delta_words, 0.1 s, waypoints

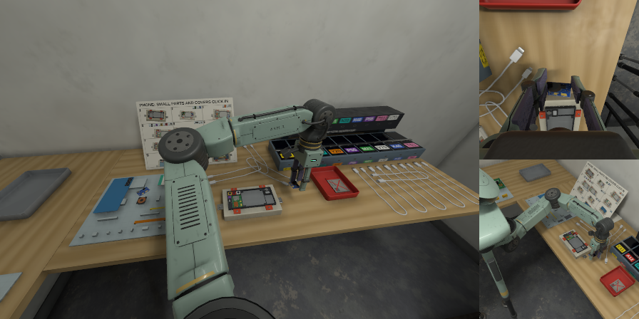R 213 432 423, 0 100 -6, 14 -6 -99, 39. Base. Camera 519, 0 62 79, 100 0 0

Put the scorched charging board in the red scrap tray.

R right 103 down 3 away 59 tipnear 1 close 4 B500500500
